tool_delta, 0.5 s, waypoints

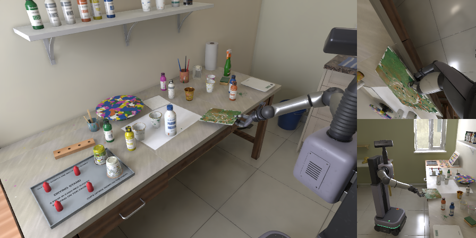R 319 744 1124, -86 0 50, 0 100 -1, 0, tips 14 32 104, 18 43 105, 6 43 104, -10 41 102. Base. Camera 784, -1 55 83, 100 2 0

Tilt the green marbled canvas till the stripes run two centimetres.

R489384480489500497500t504535477i497478488m498490494r500496498
